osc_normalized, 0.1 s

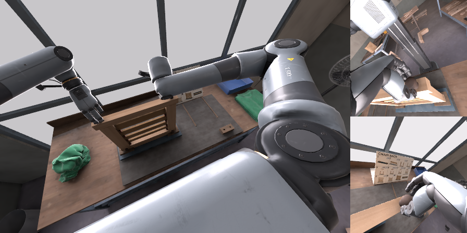R 540 -195 443, -1 0 -100, 65 -76 -1, 38, tips 17 19 124, 26 74 125, 6 74 125, -13 40 66. L 534 174 443, 1 0 -100, 94 34 1, 38, tips 16 -19 123, 26 -74 125, 6 -74 125, -13 -40 66. Base. Head -24 55. Camera 118 -29 870, 52 -23 -82, -41 -91 0

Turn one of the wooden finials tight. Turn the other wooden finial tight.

[0.001, 0.005, -0.002, 0.001, -0.006, 0.311, 0.20, 0.000, 0.000, 0.000, 0.000, 0.000, 0.000, 0.000, 0.000, 0.000, 0.000, 0.000, 0.000, 0.002, 0.000, 0.001, -0.003, 0.004, 0.312, 0.20, 0.000, 0.000, 0.000, 0.000, 0.000, 0.000, 0.000, 0.000, 0.000, 0.000, 0.000, 0.000, 0.000, 0.000, 0.000, 0.000, 0.000]
